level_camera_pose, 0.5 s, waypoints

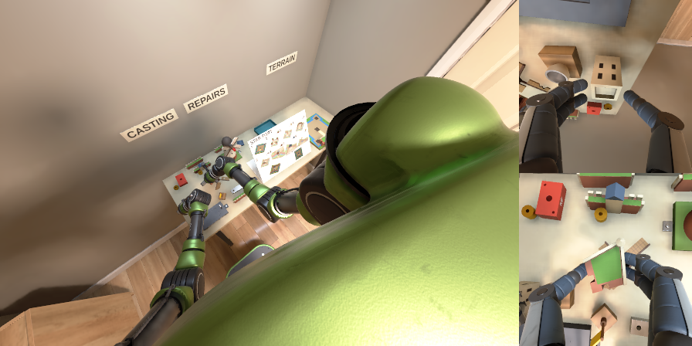R -291 906 471, -35 88 33, 68 -1 73, 45, tips 0 -31 145, 12 31 147, -12 31 146. L -383 916 314, -30 88 38, -78 0 -62, 52, tips 0 35 146, 12 -33 147, -12 -34 147. Base. Camera 1809, 0 87 49, 100 0 0
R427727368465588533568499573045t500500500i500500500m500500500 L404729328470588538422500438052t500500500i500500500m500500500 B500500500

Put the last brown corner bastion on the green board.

R427727368465588533568499573030t500512497i500487497m500489498 L404734328470588538422500438041t500495500i500505500m500505500
